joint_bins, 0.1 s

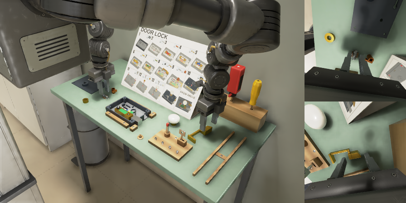R joints 74 33 -117 80 -53 -8 -123, 509 -307 43, 0 0 -100, 99 -15 0, 55. L joints 70 23 -118 100 -57 -24 75, 400 180 36, 0 0 -100, 100 0 0, 24. Torso joints 914. Base. Camera -173 -649 659, 60 56 -57, 68 -74 0

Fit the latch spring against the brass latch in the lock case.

125 126 127 123 131 128 126 128 128 128 128 128 128 128 128 55 128 128 128 128
